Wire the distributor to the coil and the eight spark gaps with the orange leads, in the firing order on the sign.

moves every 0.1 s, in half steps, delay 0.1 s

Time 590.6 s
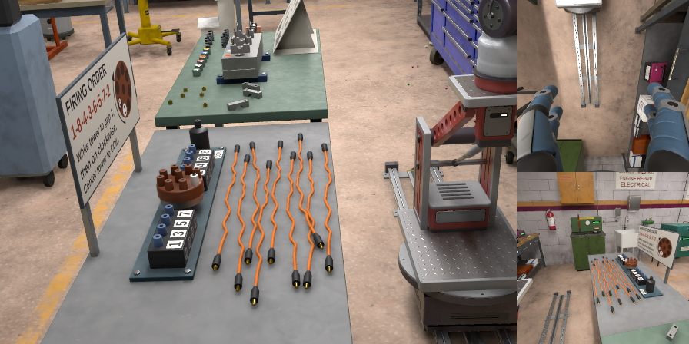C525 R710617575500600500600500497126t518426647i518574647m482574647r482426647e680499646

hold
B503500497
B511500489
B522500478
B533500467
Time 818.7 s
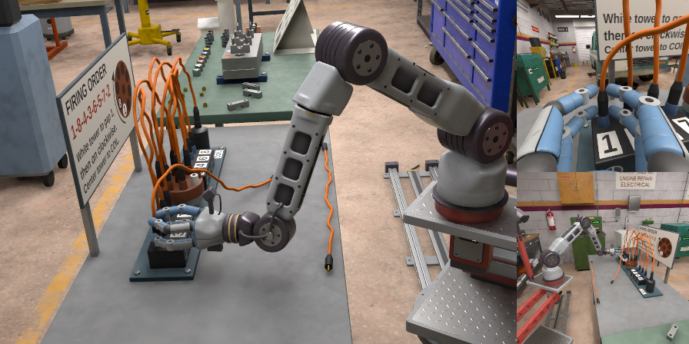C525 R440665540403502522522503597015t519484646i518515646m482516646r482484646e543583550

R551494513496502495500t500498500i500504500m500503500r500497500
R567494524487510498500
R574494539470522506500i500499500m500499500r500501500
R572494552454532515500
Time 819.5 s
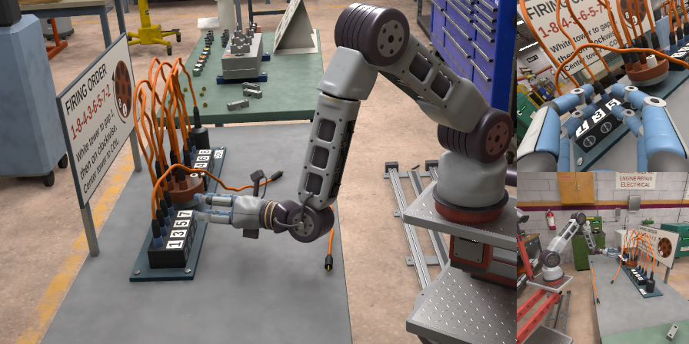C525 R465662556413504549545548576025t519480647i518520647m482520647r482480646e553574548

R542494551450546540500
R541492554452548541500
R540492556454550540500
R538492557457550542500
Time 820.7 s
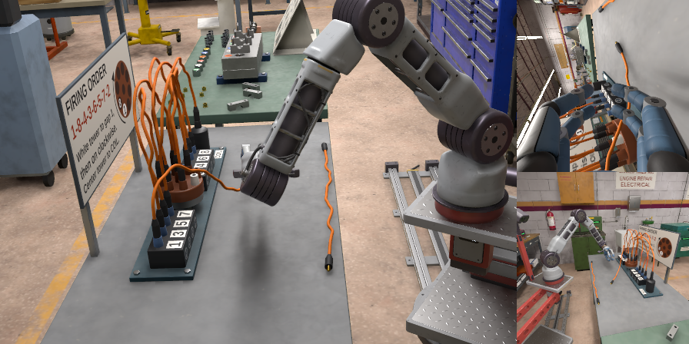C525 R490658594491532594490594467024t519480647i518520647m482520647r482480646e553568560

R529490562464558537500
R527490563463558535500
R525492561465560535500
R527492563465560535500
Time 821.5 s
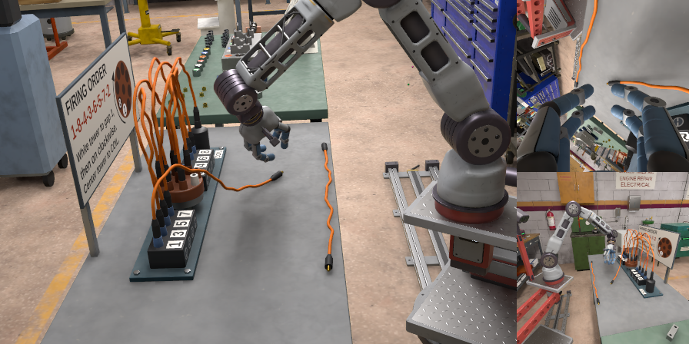C525 R502657618528580553418549470024t519480647i518520647m482520647r482480646e562556587

R523498558468562538500
R523500556470562537500
R523502556472562537500
R523504558474562536500
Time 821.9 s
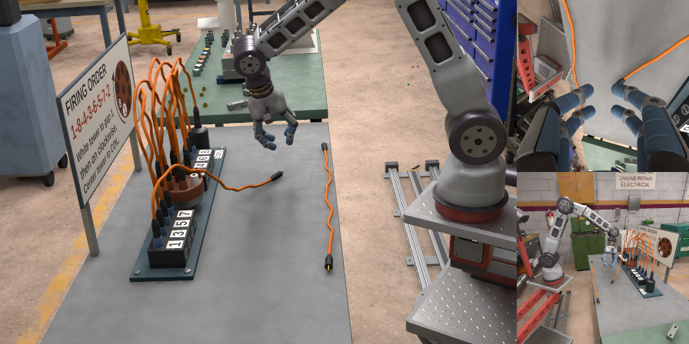C525 R507657629521595521402521503024t519480647i518520647m482520647r482480646e572550599

R524508559477564537500
R524510559478564535500
R519516557482556527500
R515522552487546519500
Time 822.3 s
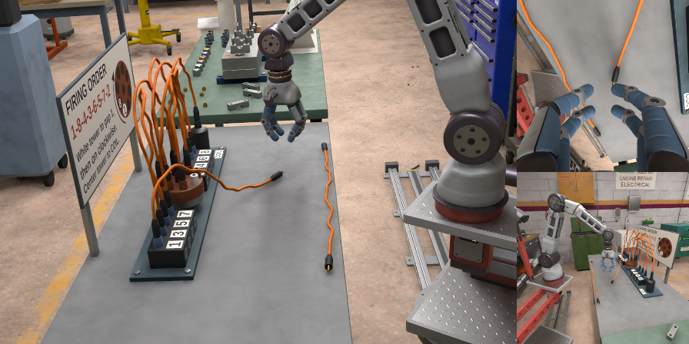C525 R511659641500600499411501545024t519480647i518520647m482520647r482480646e582547607

R510528537492528509500
R506528523496514499500
R502520512
hold
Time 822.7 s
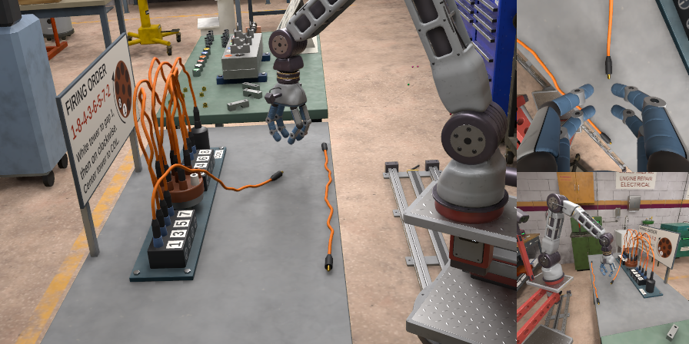C525 R512664648495600494421500561024t519480647i518520647m482520647r482480646e583548612

hold
hold
R485520486504498499500
R465542471507498496500
R451564459508498493500
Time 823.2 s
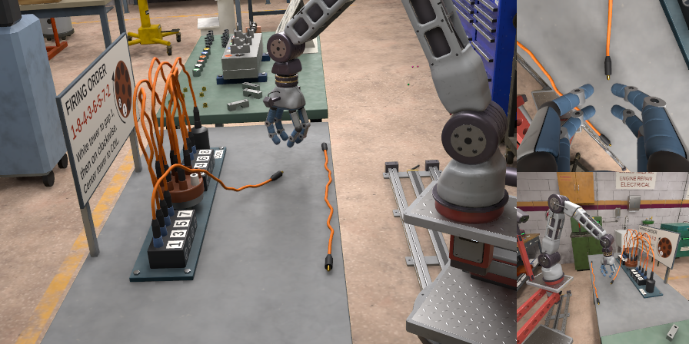C525 R510667647496600496420499560024t519480647i518520647m482520647r482480646e581548613

R449572460510498492500
R460572467508498493500
R474562479505498496500
R491546490
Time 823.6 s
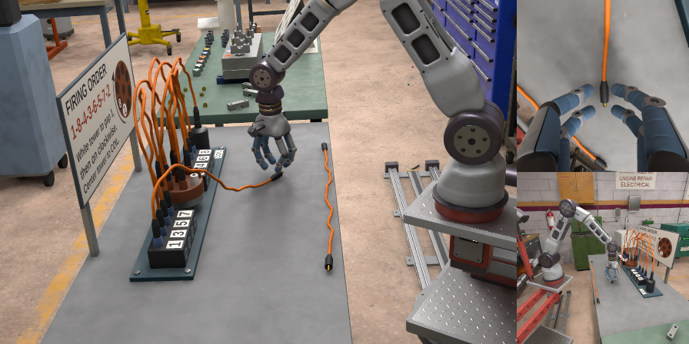C525 R501681639501600502419500559024t519480647i518520647m482520647r482480646e567555613

R497532499
R501520502
R500514500
hold
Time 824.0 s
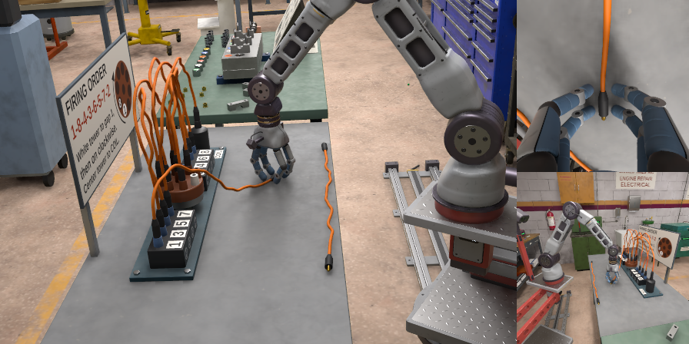C525 R500687639501600502419500559024t519480647i518520647m482520647r482480646e562558614

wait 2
Rt500503500i500497500m500497500r500503500
Rt500505500i500495500m500495500r500504500
R500502500t500505500r500504500
Rt500505500i500495500m500495500r500504500
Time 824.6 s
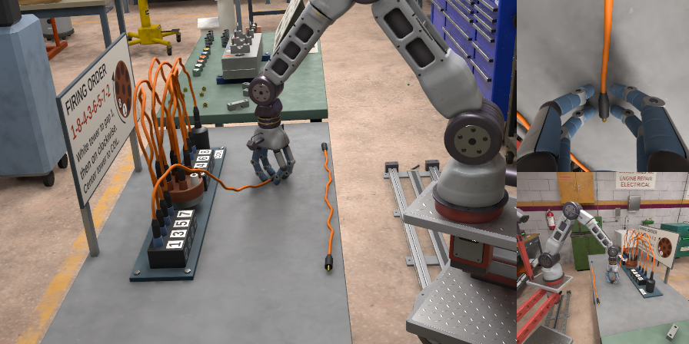C525 R501688639501600502419500559020t519482647i518518647m482518647r482482646e562558614

Rt500505500i500495500m500495500r500504500
Rt500505500m500495500r500504500
Rt500505500i500495500m500500499r500499500
Rt500505500i500495500m500501499r500499500
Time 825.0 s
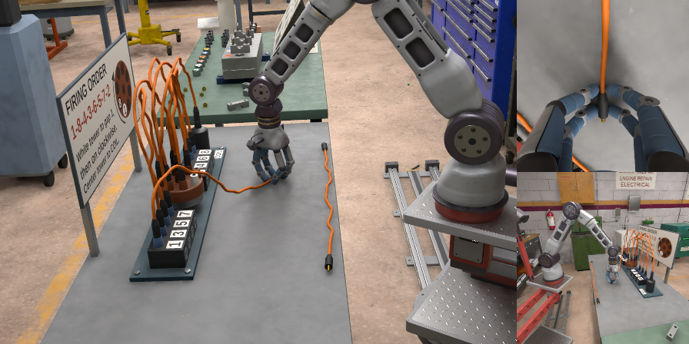C525 R500688639501600502419500559008t519488647i518513646m482515647r482485647e562558614

Rt500505500i500495500
Rt500506500i500494500
Rt500507499i500493499
Rt500508499i500492499
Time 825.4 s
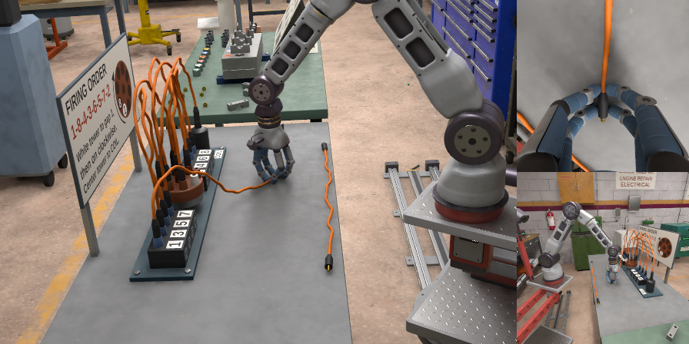C525 R501688639501600502419500559005t519491648i518511648m482516646r482484647e562558614

Rt500513494i500483493m500487496r500514495
Rt500522488i500470483m500473488r500528487
Rt500530481i500459473m500464479r500537479
Ri500460473
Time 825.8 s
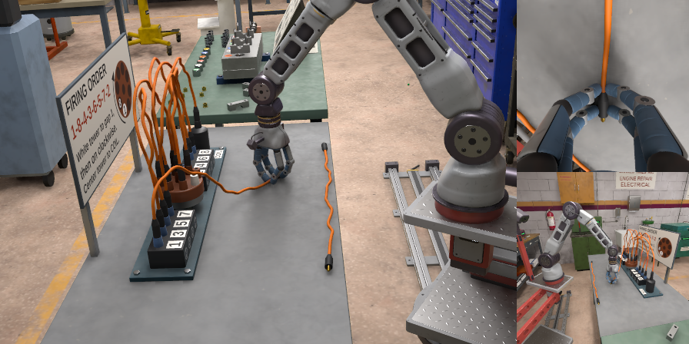C525 R500688639501600502419500559004t519491648i518511648m482513646r482487646e562558614

R497496499503500501500
R495484497503498503500
R485468488504500511500
R473460477507506521500
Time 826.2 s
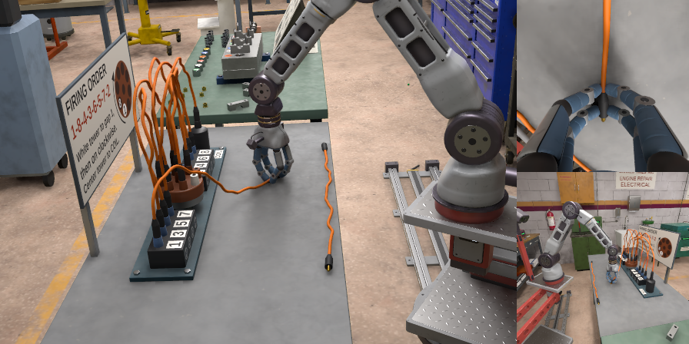C525 R500686639500600503419498558003t519492648i518511648m482513646r482488646e563558613

R461458466509516535500
R453458461509524546500
R450458458505528553500
R450460458500530557500
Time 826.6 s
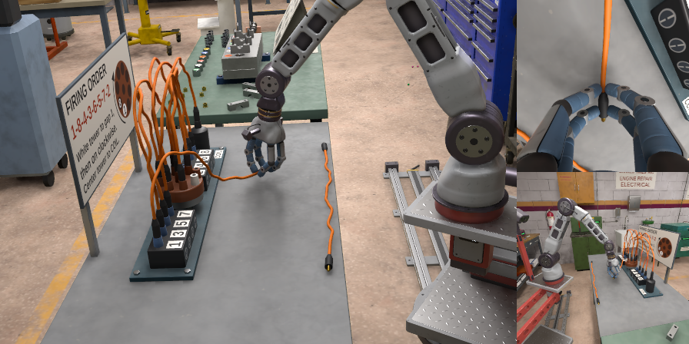C525 R492678633478597509428477565003t519492648i518511648m482513646r482488646e571552607

R451458455494528557500
R451456453487524557500
R449456454481520557500
R449454454477516558500
